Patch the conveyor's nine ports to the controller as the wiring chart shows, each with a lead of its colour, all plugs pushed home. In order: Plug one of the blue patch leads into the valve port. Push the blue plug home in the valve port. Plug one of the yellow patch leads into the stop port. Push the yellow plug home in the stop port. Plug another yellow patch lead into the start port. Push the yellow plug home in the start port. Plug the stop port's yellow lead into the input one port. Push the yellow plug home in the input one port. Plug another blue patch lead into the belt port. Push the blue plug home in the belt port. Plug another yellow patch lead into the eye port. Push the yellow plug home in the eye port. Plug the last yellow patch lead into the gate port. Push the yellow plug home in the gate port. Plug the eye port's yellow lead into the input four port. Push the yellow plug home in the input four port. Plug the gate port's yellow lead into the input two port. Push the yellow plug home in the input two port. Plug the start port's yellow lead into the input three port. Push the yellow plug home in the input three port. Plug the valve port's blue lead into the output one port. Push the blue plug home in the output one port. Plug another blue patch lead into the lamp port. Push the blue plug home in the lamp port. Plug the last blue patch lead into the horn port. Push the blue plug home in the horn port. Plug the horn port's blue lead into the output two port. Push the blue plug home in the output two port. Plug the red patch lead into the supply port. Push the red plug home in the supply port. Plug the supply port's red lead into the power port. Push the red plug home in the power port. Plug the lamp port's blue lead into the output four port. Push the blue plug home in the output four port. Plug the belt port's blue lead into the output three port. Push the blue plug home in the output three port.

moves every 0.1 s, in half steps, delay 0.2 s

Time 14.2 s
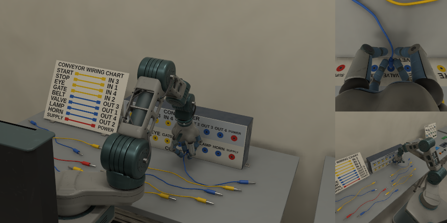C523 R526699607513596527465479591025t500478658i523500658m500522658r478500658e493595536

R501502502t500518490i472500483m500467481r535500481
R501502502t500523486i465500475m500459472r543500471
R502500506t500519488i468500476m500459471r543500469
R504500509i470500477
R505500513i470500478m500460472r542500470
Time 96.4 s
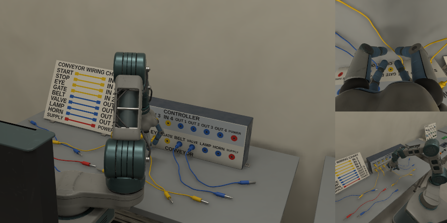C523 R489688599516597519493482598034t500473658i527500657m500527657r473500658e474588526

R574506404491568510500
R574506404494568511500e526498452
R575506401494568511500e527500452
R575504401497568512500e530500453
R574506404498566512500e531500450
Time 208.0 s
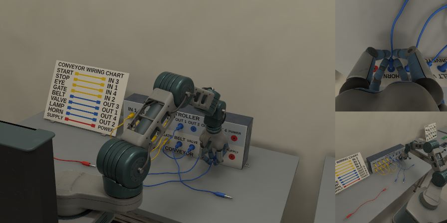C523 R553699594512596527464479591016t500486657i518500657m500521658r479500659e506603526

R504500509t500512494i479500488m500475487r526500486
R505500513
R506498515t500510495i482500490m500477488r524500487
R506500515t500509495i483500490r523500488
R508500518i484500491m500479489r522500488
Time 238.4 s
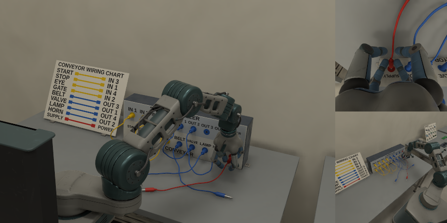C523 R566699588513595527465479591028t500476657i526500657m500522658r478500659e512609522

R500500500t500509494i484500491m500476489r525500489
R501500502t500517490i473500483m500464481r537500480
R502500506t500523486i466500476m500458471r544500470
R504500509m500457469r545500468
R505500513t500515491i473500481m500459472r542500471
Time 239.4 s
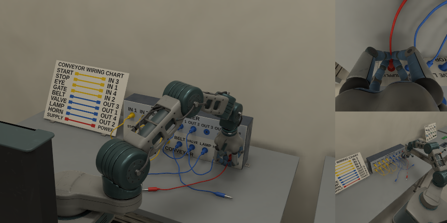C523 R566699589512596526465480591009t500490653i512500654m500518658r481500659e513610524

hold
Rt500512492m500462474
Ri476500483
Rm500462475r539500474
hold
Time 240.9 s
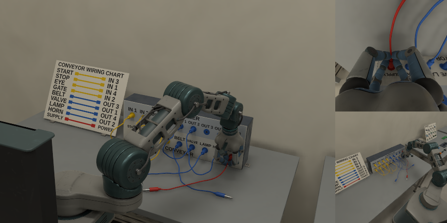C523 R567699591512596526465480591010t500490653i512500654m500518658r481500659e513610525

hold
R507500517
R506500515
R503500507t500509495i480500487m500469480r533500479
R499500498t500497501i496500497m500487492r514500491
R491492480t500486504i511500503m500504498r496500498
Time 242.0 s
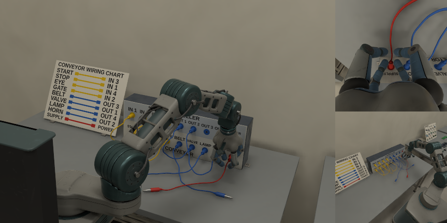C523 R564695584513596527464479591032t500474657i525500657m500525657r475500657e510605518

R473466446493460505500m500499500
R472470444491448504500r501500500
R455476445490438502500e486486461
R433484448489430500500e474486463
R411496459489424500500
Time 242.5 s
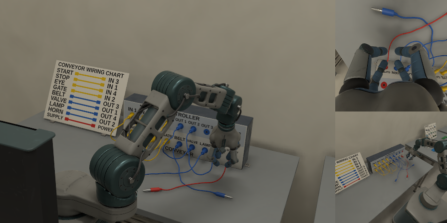C523 R556684568505597525442482580034t500474657i527500657m500526657r473500657e504596504

R400508475488418498500
R395514483488416497500
R392516487490418496500
R391516489491418493500
R391518489491418493500
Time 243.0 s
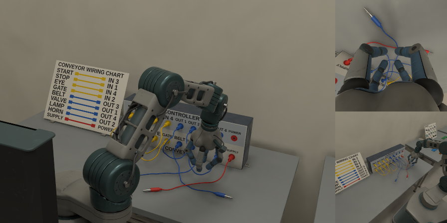C523 R533684558493599514404489525033t500474657i526500657m500526657r474500657e495592498

R394516490492420492500
R398516491494424492500e446488495
R409514490496430491500
R420512490499438492500
R434510493500448494500
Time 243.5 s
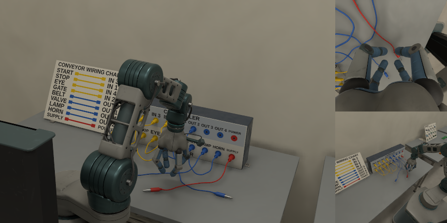C523 R505689555494600502411496454033t500474657i526500657m500526657r474500657e481587498

R444508495500458496500
R464506498498474496500
R487502499
hold
hold
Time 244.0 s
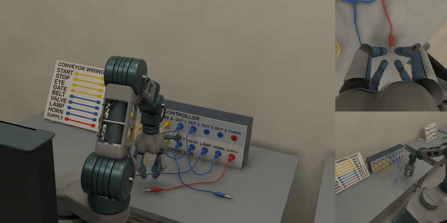C523 R488691553500600500439500421033t500474657i526500657m500526657r474500657e472584497

R531526502501498502500
R560550507501494502500
R564560508501492502500
R546556507502494499500
R525546503e516526522
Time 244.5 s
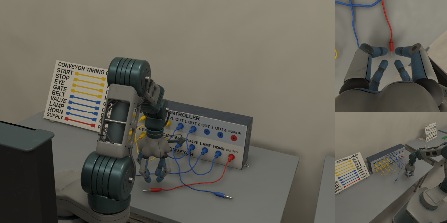C523 R494696553499600499441499419033t500474657i526500657m500526657r474500657e476587500

R510536502
R502520499
hold
hold
hold
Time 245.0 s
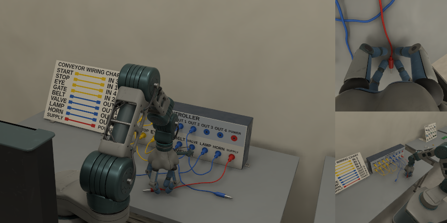C523 R501708554499600500443500417033t500474657i526500657m500526657r474500657e481592507

Rm500493501r507500501
hold
Rm500493500r507500500
Rm500493499r508500499
Rm500492499r508500499
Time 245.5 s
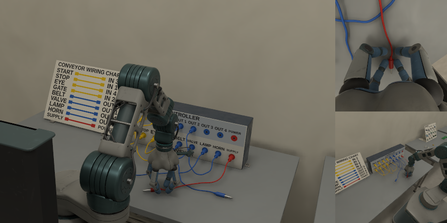C523 R501707554500600500443500418029t500474657i526500657m500522658r478500658e481592506

hold
R500502500m500491498r509500498
Rm500489496r512500496
Rm500486494r514500494
Rm500485493r514500493
hold
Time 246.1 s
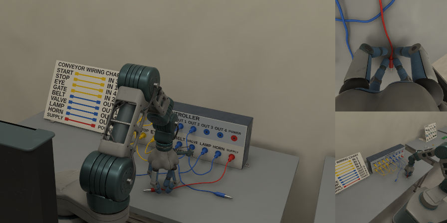C523 R501707554500600500443500418026t500474657i526500657m500519660r481500660e481592506

hold
R502498499
R502490499
R500476500
R498464501
R500454500
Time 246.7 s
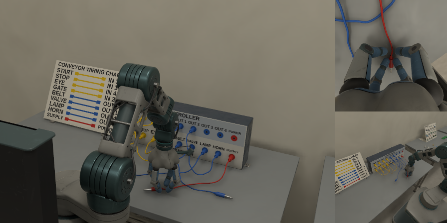C523 R501706554500600500443500418026t500474657i526500657m500519659r481500659e481592506

R500452500
R500468500
hold
hold
hold
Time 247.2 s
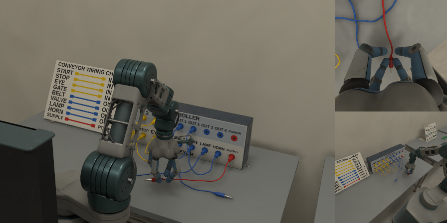C523 R501696554500600500443500418026t500474657i526500657m500519659r481500659e479587501

R524504485500506500500
R549508473500516500500
R561508465500530500500
R561508470500546500500e521514487
R570506471500560500500
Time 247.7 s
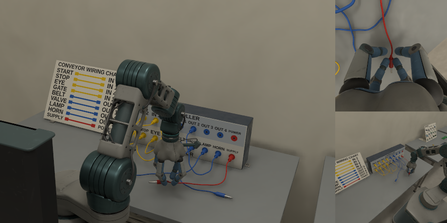C523 R508697551500600500437500422026t500474657i526500657m500519659r481500659e481588500

R583506471500568500500
R594502480500574500500
R597498494500578500500
R596486512499578498500
R590474527499578498500
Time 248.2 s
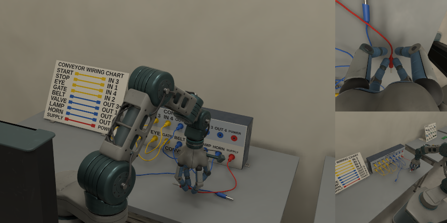C523 R529698544499600501404499471026t500474657i526500657m500519659r481500659e489592498

R575458544500580500500e542522532
R560446555500580500500e532518534
R543436562499578498500
R532432567499578498500
R528434566500576500500
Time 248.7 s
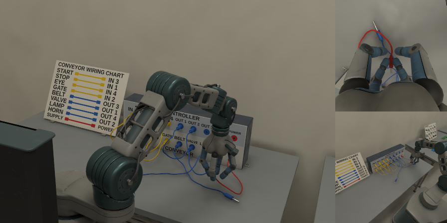C523 R549688554499600500410499543026t500474657i526500657m500518659r481500659e501597505

R527442565500572500500
R524456562500562500500
R522470558500552500500
R523484555500536500500
R523496555500522500500
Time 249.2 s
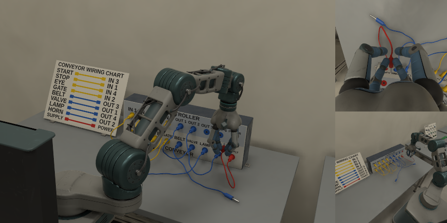C523 R556673571500600500453499588026t500474657i526500657m500518659r481500659e506598518

R522510552500510500500
R518516542e520534542
R513512525e512526523
hold
R500500500
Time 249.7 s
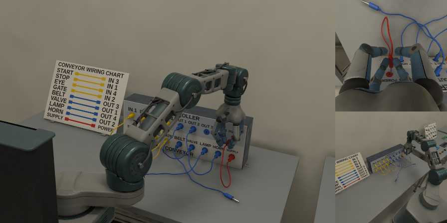C523 R562674583499600500466500594026t500474657i526500657m500518659r481500659e512605531

hold
hold
R504504500499502498500
R509508501499504498500
R509508505
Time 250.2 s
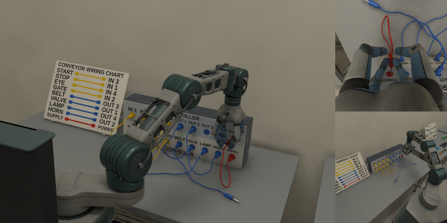C523 R562674584500600500466499594026t500474657i526500657m500518659r481500659e512607532

R508504510
R507500512
R505498513
R504500509
R503502507
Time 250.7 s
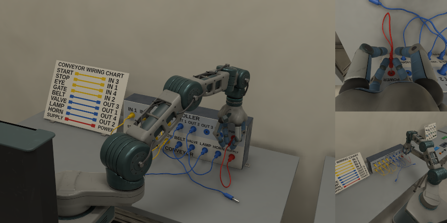C523 R565675586500600500468500595026t500474657i526500657m500518659r481500659e513609535

R504500509
R505500511
R505500513
R506500515
R504500514
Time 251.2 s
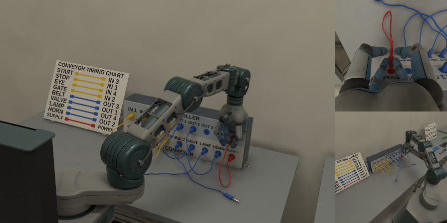C523 R566675588500600500468500595026t500474657i526500657m500518659r481500659e514611537

hold
R502500504m500497498r504500498
Rm500496497r505500496
Rm500497498r505500497
Rm500498499r502500499
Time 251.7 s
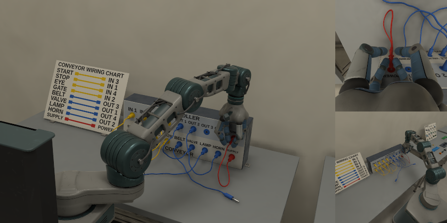C523 R566675589500600500468500595026t500474657i526500657m500519659r481500659e514612539

R500500500503500497500t500499500i501500500m500500501r499500501
R500506494514498492500t500496500i504500500m500503500r497500500
R498514490529498486500t500496500m500504500r496500500e487472412
R495516489537498484500t500499500i501500500e480472400
R496510495535498485500t500502500i498500500
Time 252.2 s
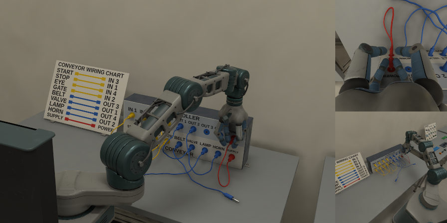C523 R566676589504600506467496594031t500471657i528500657m500521659r478500659e514610535

R496504502524498490500i498500500
hold
Rm500501500r499500500
Rm500502500r498500500
Rt500505500i495500500m500491498r509500498
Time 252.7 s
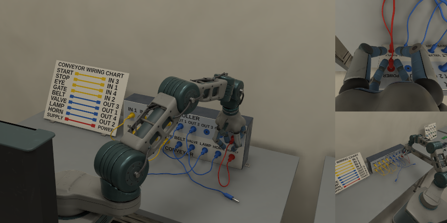C523 R566678589513596526465480591032t500473657i528500657m500524659r476500659e509605519

R499498498501500502500t500511500i489500500m500491498r509500498
R498498496t500512500i488500500m500492498r505500498
R498498496501498502500t500500499i498500498m500492496r508500496
Rt500509494i484500491m500475488r526500488
R502500499t500517490i473500483m500464479r538500479
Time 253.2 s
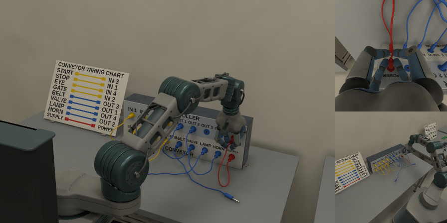C523 R566678589512596527465479591018t500483657i518500658m500520659r478500659e510605519

R501500502t500523486i467500477m500457470r544500470
R502500506i471500479m500457469r545500468
R505500511t500517489r544500468
R506500515t500516490i474500481m500458470r543500469
R508500518m500459470r543500470
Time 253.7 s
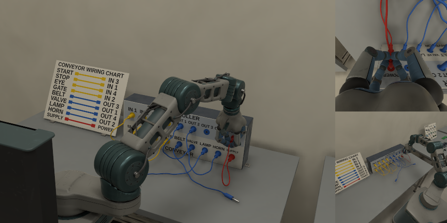C523 R566678588512596527465479591009t500489653i510500653m500517658r482500659e510605519

R509500520t500515491i475500482m500459471r542500471
R509498522m500460472
Ri476500483r541500472
Rt500514491m500461473
Ri477500484r540500473
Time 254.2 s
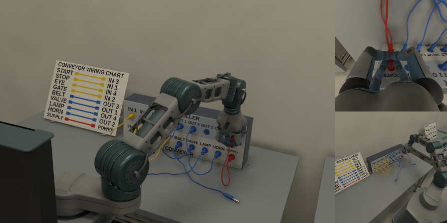C523 R566678589511596526465479591009t500489653i510500653m500517659r481500659e511606520

Rt500514492m500461474
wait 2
Rt500513492i478500485m500462474r540500474
Rm500462475r539500474
Ri479500486m500463476r539500475
R503500512t500512493
R499500503r538500476
R497500499i480500486m500464476
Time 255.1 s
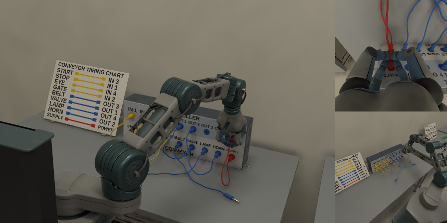C523 R567678589511596526465479591010t500489653i510500653m500517659r481500659e511606520

Rm500464477
Rt500511493i480500487r538500476
Ri481500487
R498500501498500501500
R500498500t500507496i486500491m500470482r532500481
R498498501t500496501i500500499m500488492r514500491
Rt500486504i514500504m500506498r497500497
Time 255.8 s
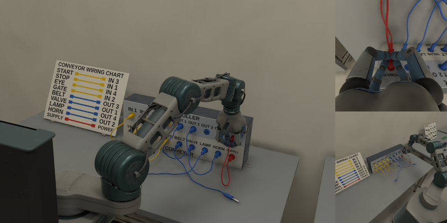C523 R566678589512596527465479591010t500489653i510500653m500518659r480500660e510605519

Rt500484504i517500504m500510499r492500498
Ri517500503m500510499r492500498
R500498500i509500502m500508500r493500499
Ri502500500m500503500r498500500
Ri499500500m500499500
